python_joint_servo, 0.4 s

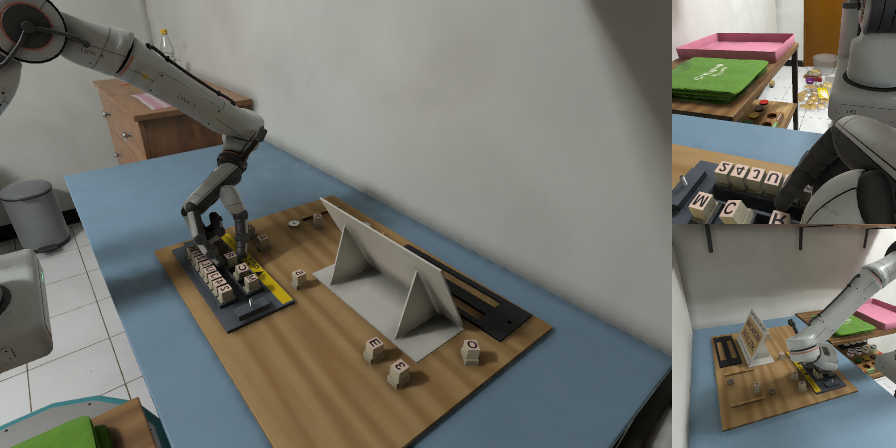R joints -5 37 92 -65 117 166, 515 -123 51, 1 -60 -80, -100 -1 0, 14, tips 19 42 177, 23 90 178, 9 63 95, -14 60 85, -31 57 77. Torso joints 424. Base. Camera 295 -806 511, 51 71 -49, 81 -58 0
arm.servo_j([-0.081, 0.637, 1.608, -1.134, 2.043, 2.889])
arm.gripper.move(0.014)
arm.move_thumb(0.019, 0.042, 0.177)
arm.move_index(0.023, 0.090, 0.178)
arm.move_middle(0.009, 0.063, 0.095)
arm.move_ring(-0.014, 0.060, 0.085)
arm.move_little(-0.031, 0.057, 0.077)
torso.move(0.424)
base.move(0.000, 0.000, 0.000)

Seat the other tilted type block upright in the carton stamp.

arm.servo_j([-0.082, 0.621, 1.603, -1.150, 2.071, 2.865])
arm.move_thumb(0.020, 0.041, 0.177)
arm.move_index(0.022, 0.091, 0.178)
arm.move_middle(0.009, 0.063, 0.102)
arm.move_ring(-0.014, 0.057, 0.093)
arm.move_little(-0.030, 0.057, 0.080)
